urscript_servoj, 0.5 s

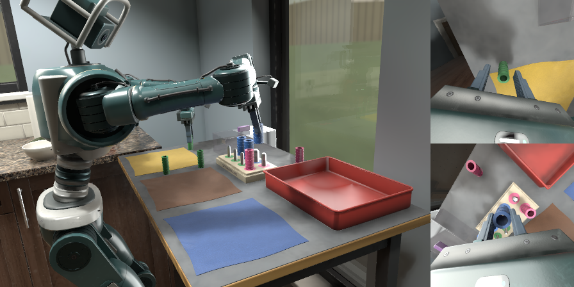R joints 96 24 -88 85 -97 97 -83, 534 -108 147, 17 -13 -98, -60 -80 0, 33. L joints 84 61 -88 111 85 -88 25, 426 273 50, 1 0 -100, -43 -90 -1, 51. Torso joints 416. Base. Camera -12 -1052 406, 37 89 -27, 91 -40 -6
servoj([1.6841, 0.4112, -1.5303, 1.4793, -1.6874, 1.6971, -1.4509]) # right
rq_move(179) # right
servoj([1.4662, 1.0668, -1.5347, 1.9454, 1.4922, -1.5305, 0.4355]) # left
rq_move(137) # left
set_torso([0.416])
set_base([0.000, 0.000, 0.0000])

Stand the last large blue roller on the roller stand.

servoj([1.6608, 0.4074, -1.5402, 1.5078, -1.6970, 1.6877, -1.3769]) # right
rq_move(186) # right
